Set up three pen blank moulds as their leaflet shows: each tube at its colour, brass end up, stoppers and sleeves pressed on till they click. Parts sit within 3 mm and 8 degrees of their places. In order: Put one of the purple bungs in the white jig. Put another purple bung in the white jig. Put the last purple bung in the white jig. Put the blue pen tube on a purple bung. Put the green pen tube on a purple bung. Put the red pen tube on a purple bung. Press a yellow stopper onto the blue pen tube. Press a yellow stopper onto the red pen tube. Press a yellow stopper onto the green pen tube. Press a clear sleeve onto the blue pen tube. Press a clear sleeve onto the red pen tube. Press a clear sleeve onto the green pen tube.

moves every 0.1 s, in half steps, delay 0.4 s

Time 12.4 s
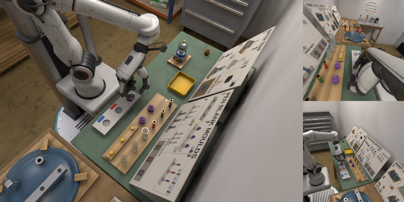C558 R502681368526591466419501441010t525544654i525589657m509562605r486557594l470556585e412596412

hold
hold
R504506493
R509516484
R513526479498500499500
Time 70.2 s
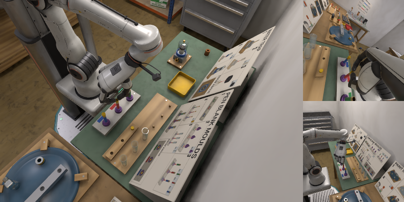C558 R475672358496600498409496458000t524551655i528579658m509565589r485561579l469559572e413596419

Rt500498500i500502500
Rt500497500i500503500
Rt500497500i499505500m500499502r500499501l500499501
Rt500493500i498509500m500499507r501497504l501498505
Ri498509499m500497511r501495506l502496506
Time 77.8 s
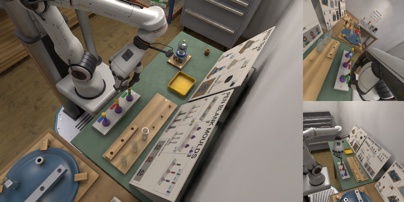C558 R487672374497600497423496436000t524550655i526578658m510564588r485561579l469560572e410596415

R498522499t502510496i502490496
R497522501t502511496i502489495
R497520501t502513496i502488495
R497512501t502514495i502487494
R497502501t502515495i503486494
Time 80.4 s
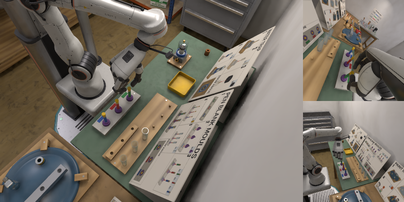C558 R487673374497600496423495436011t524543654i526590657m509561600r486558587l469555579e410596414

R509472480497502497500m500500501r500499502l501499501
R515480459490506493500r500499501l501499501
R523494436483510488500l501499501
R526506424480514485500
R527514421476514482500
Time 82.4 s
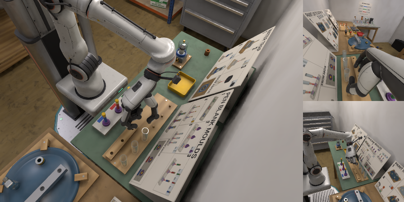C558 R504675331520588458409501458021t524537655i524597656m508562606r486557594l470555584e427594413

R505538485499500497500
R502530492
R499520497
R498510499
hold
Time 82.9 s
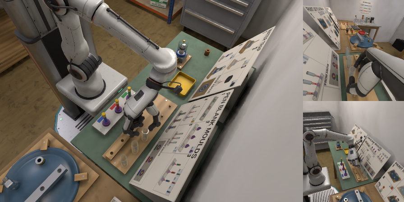C558 R506685325520588458409501458021t524537655i524597656m508562606r486557594l470555584e434594410

hold
hold
Rt500505500i500495500
hold
hold
Rt500502500i501495500
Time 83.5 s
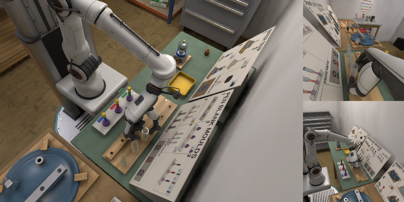C558 R507689324521588457409501458021t524537655i524597656m508562606r486557594l470555584e435594409

hold
Rt500502500i501495500
Rt500502500i500495500
Rt500498500i499500500
Rt501505497i501494497m500500498r500500498l500500499
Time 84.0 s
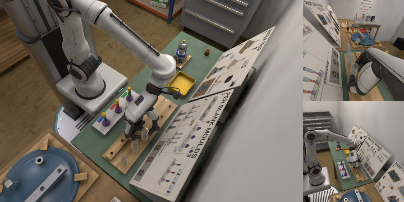C558 R507689324521588457409501458012t524542655i525590656m509562605r486557594l470555584e435594409

Rt501514494i502487493m500499495r500500496l501500496
Rt502519492i504482491r500500496
Ri503484492m500500495r500500496l501501496
Rt502519492i503482491m500500495r500500496l501501496
Rr500500496
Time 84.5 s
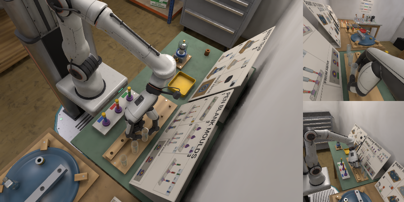C558 R507689324521588457409501458009t525544654i525586656m509561603r486557592l470555583e435594409

Rm500500496r500501496l500501497
Rm500500496r500501496l500501497
Rm501500496r500501496l500501497
R499492502m501501496r499501497l500501497
R499482502
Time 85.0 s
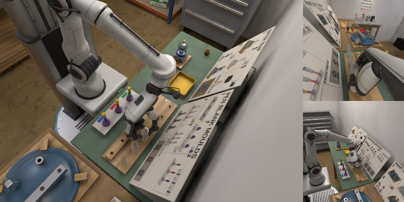C558 R507689324521588457409501458008t525544654i525586656m509561596r486557585l470557577e435594409

R498470499m500502498r499502498l500501498
R498458499
R488448505500502500500
R469442513500508500500m500501499r500502499l500501500
R448444519500514500500
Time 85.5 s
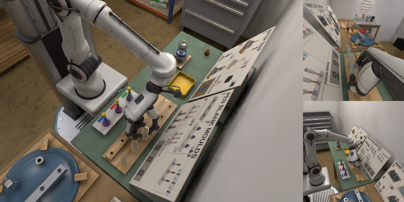C558 R507685324521588457409501458009t525544654i525586656m510562590r486559581l469558573e434594410

R431450524500518500500
R421456531500522500500
R414458533499524502500
R412464533501524503500
R412470533501524503500
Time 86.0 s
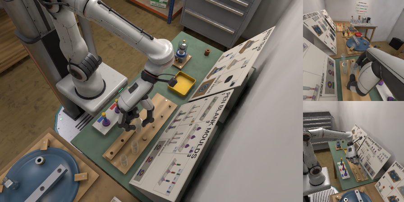C558 R496670328518588456406502466010t525544654i525586656m510564589r486561580l469560572e423594415

R419480531501522503500
R428492528501518503500
R445504520501512503500
R469516511499508502500
R489518503
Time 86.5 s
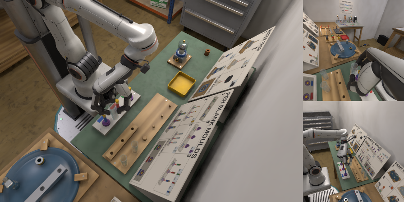C558 R472661337509588453401502485010t525544654i525586656m510564589r486561580l469560572e407597423

hold
hold
R500500500501500503500
hold
hold
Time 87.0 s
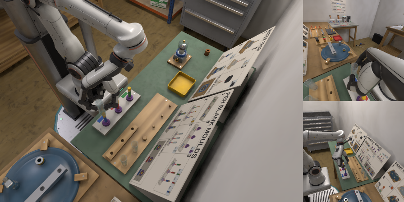C558 R464663340506588453400502491010t525544654i525586656m510564589r486561580l469560572e403599426

hold
R500510500
R501522498
R501538498499500502500
R500550500
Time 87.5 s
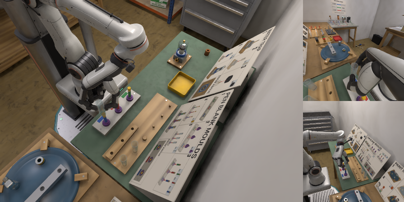C558 R464663340505588453400501491010t525544654i525586656m510564589r486561580l469560572e403599426

R500554500
R500552500
R499540502
R500526500
R500520500
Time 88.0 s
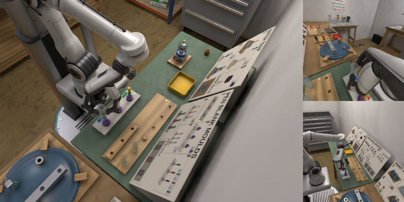C558 R464675340504588453400500492010t525544654i525586656m510564589r486561580l469560572e406598424

R500518500
R500516500
R500516500
R498522499
R498526499
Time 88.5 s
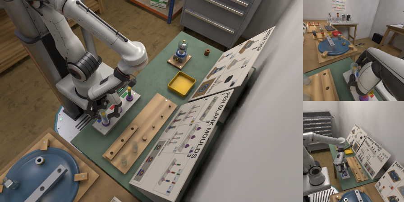C558 R464683340504588453400500492010t525544654i525586656m510564589r486561580l469560572e408597423

hold
R501520498
R501512498
R501502498
R501494498
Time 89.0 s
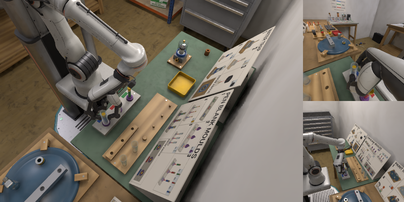C558 R464684340505588452400501491010t527543653i525586654m510564589r486561580l469560572e408597423

R501486498
hold
R498494499
hold
hold
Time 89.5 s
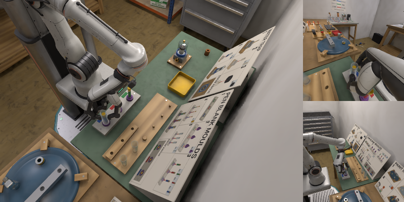C558 R465683340504588453400500491009t525544654i525586656m510564589r486561580l469560572e408597423

hold
R501508498t501513495i502488494
R501512498t500503499i500497499
R500508500t500499500i500501500
Rt500498500i500501500
Rt500498500i500502500
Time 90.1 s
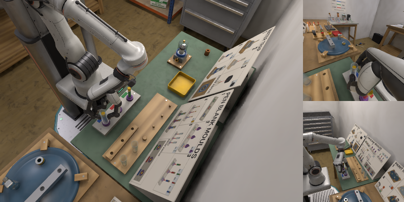C558 R464682340504588453400500491009t525544654i525586656m510564589r486561580l469560572e408597423

R501500498t500498500i500502500
Rt499493500i499508500m500499504r500499502l500499502
Rt499493500i499509500m500498509r500500505l501497507
Rt499496500m499497511r500498505l501498505
Rm499499510r500497509l501498507
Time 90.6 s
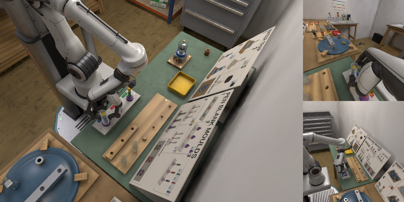C558 R464684340504588453400500491014t525541654i525589656m510564589r486561580l469560572e408597423

R498494499t500501501i500500501m499500507l501499506
R498482499r500499507
R500464500t500501500m500501502r500500503
R500444500r500500502l501500502
R506432495m500500501
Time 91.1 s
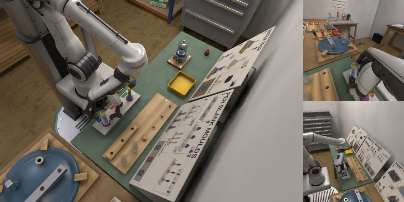C558 R464683340504588453400500491023t524535654i524598656m509561603r486557590l469556581e408597423

R517442486500498500500
R534460473500492500500
R557480453499486502500
R574496440498482499500
R581508436498478499500
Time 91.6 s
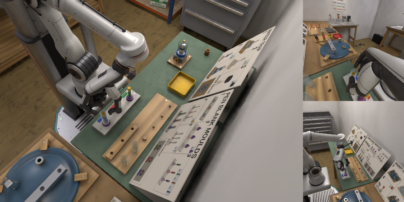C558 R466669339505588453400501490022t524536654i524597657m508562605r486557593l470556585e406598424

R579516437498478499500
R571526443499480497500
R556532455499484497500
R533530475499490497500
R513522492
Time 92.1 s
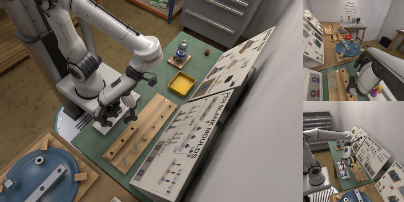C558 R486668324512589455403500474022t524536654i524597657m508562605r486557593l470556585e422594416

R503510499497496497500
hold
hold
R500506494501500498500
R502516486
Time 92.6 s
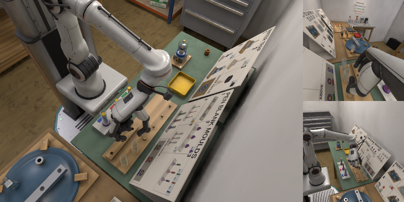C558 R495675317516588456406500467022t524536654i524597657m508562605r486557593l470556585e429594412

R507528479
R509538473
R507542477
R504538487
R500530494
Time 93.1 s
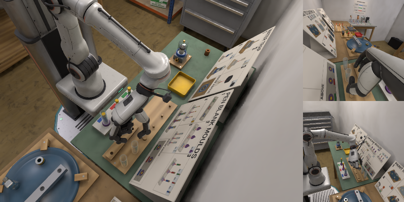C558 R495679315517588456406501466022t524536654i524597657m508562605r486557593l470556585e431594411

R499522497
hold
hold
hold
Rt500505500i500495500
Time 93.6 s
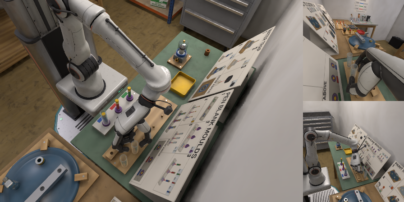C558 R497688311517588456406501467022t524536654i524597657m508562605r486557593l470556585e436594407

R500500500
Ri500495500
Rt500502500i501494500
hold
Rt500502500i501494499
Rt500502500i500494499
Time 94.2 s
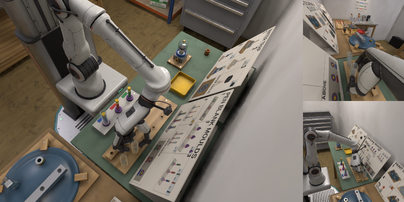C558 R497689311517588456406501466015t524541654i524593657m508561605r486557593l470556585e437594407

Rt500499500i500499499
Rt500506497i501493496m500500498r500500498l500500498
Rt501514494i502487493m500500495r500500496l500500496
Rt502519492i503482491r500500496l501500496
Rm500500495r500500496l501501496
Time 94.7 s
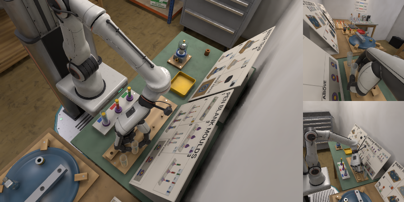C558 R497689311517588456406501466011t524542655i525587657m509561605r486557593l470556585e437594407

Rt503519493i504481492m500500496r500500496l501501496
Ri504481491m500500496r500501496
Rm500500496r500501496l500501497
Rm500500496r500501496l500501497
Rm500500496r499501496l500501497
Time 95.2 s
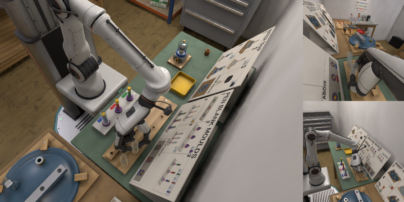C558 R497689311517588456406501466008t524544654i525586656m509561599r486557588l470557580e437594407

R498494499m500501496r499501497l500501497
R498482499
R497468501m500502498r500502498l500501498
R497454501
R493444515503502499500
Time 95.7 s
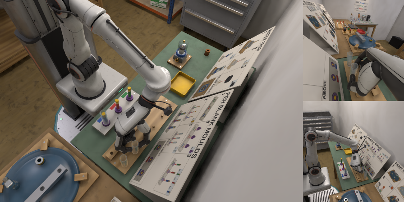C558 R497689311517588456406501466008t524544654i527585657m509562592r486558582l469558574e436594407

R482442536503506499500
R473446559500510500500
R465450577499514502500
R462454587500516500500
R461460590500518500500
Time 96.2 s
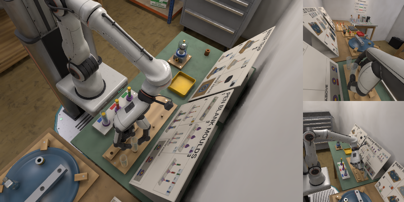C558 R496677313517588456405502467009t524544654i527586657m509564589r486560580l469559572e430594411

R459466590502518501500
R461472590504516501500
R461480588501516503500
R465492577501514503500
R474506557504510501500
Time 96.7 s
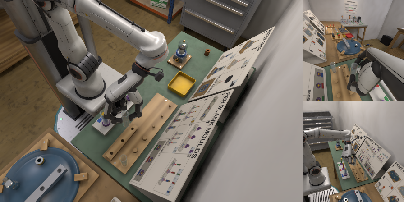C558 R485664335512588453402502480009t524544654i527586657m509564589r486560580l469559572e415595418

R485518533t504519492r499501499
R494518513
R497510503501502503500
hold
hold
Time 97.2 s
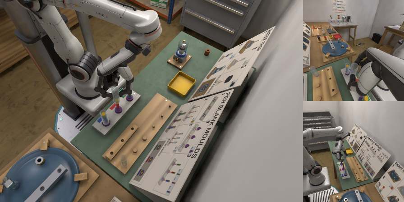C558 R476661355507588453400503490009t524544654i527586657m509564589r486560580l469559572e405597418

hold
hold
hold
R501500498
hold
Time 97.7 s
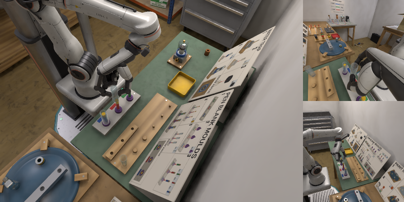C558 R475663356505588453400501491009t525544654i527586657m509564589r485561579l469560572e405597418

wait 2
R502508501
R504520501
R502536501501500503500
R500548500
R501556498t505519492
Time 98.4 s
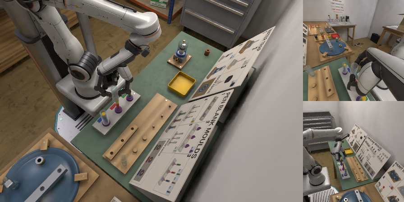C558 R476664356505588453400502492009t525544654i527586657m509564589r485561579l469560572e406597418

R500554500
R497542501
R498528499
R500518500
R500518500
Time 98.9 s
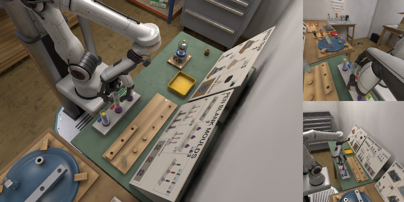C558 R476677356504588453400500492009t526544654i527585657m509564589r485561579l469560572e410596417

R498520499
R499518497
R498520499
R499524497t499519493
R501522498
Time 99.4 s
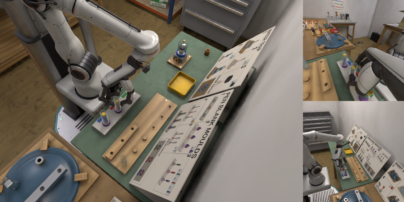C558 R476684356504588454400501492009t527544654i527585656m509564589r485561579l469560572e411596416

hold
R499510497
R499500497
R499492497
R499486497
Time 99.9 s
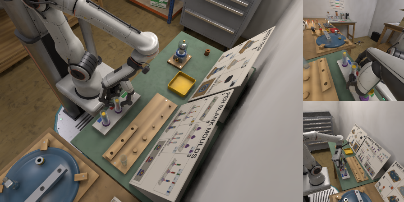C558 R476685357505588453400501492009t528544653i528586655m509564589r485561579l469560572e412595416

R498488499
Rt503517493i501483490m500500499
Rt503512495i501487493m500501498r500501499l500500499
Rt502508497i500491495
Rt502508497i502491496
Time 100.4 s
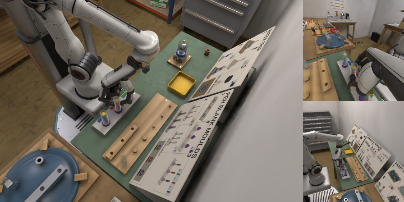C558 R476682357505589454400501492009t524544654i527585657m509564589r485561579l469560572e411596416

Rm500500501l501500500
Rl501500501
Rt501507498i501493497
R501504498t500503499i500497499m500500499
R501510498t500499500i499500500l500500499
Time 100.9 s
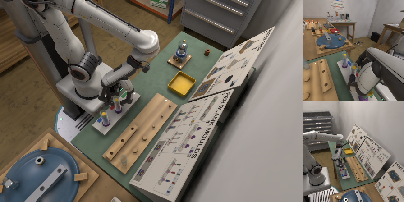C558 R476682357505589454400501492010t525543654i526585657m509565588r485561578l468560571e411596416

Rt500499500i500501500
Rt500498500i500502500
Rt500498500i500502500
Rt500495500i500506499m500499502r500499502l501499502
Rt499492500i499510499m500499508r500498506l501499504
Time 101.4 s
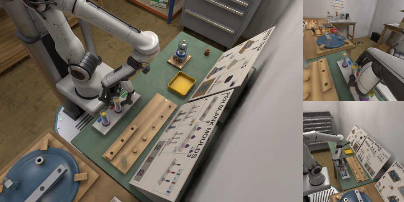C558 R476683356504589454400501492013t525542654i525587657m509565587r485561578l468560571e411596416

Rt499494500m500500510r501495507l502497509
Rt499499500i499504500m500500508r500499507l501498505
R500496500t499502500i499500500m500499508r500499504l502496505
R500486500i500499500m500499507r500500503l501498504
R500472500m500499506r500500503
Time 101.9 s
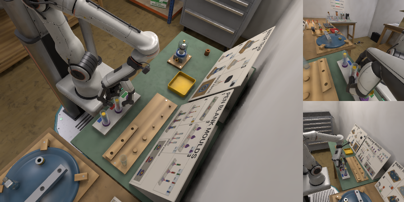C558 R476684356505589454400501492025t524534654i524597656m509563595r486559584l469558576e411596416

R498454499r500500503
R499442497r500500503l500501502
R501442490r500500503
R505454477r500500503l500501502
R509470451499498502500
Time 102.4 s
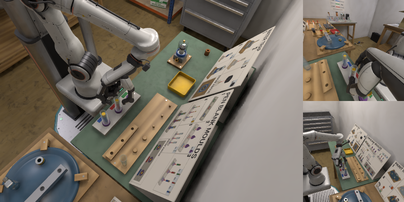C558 R476677357505589454400501491022t524536654i524597656m509562605r486558590l470555582e409596417

R513484426
R517492409498496499500
R516500402498494499500
R516506402497494501500
R516508402496494501500
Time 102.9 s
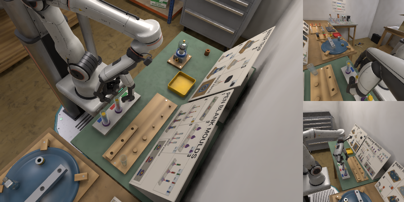C558 R478666347505589455400501490022t524536654i524597656m509562605r486558594l469556585e412596418

R518512403496494499500
R517516407496494499500
R514524416
R510528436496496499500
R506528460
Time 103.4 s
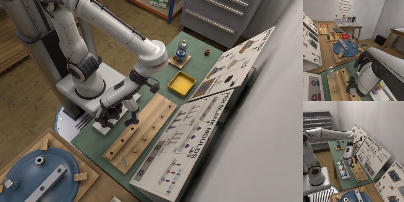C558 R483668320507589455401500486022t524536654i524597656m509562605r486558594l469556585e427594414

R504522482
R502510494
hold
hold
R498500499
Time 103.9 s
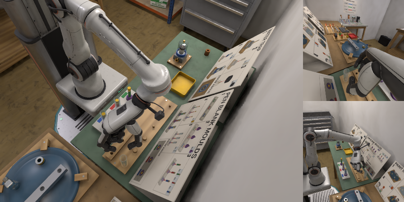C558 R486675305508589455401500483022t524536654i524597656m509562605r486558594l469556585e436594407

R500506494
R500514487
R501528477
R501538471498500499500
R502540475
R500538485
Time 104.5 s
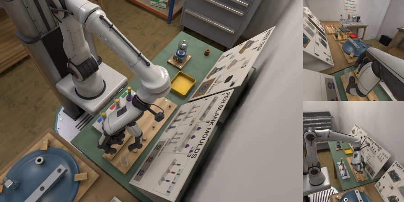C558 R486676303508588454401501483022t524536654i524597656m509562605r486558594l469556585e437594406

R500530494
R498520499
R497510501
hold
hold
